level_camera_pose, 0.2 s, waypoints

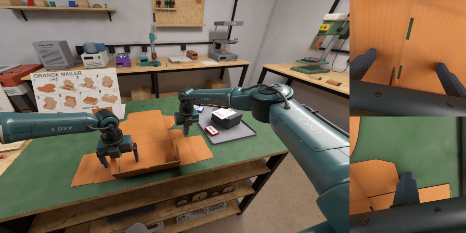R 59 459 513, 3 100 1, 97 -4 22, 0. L -216 457 331, 0 100 1, 97 0 23, 109. Base. Camera 471, 0 57 82, 100 0 0
R515615378503600501597496522000 L446614333500600501597500523109 B500500500

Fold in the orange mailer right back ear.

R513615378502600501598498522000 L446618333500600500597500523110
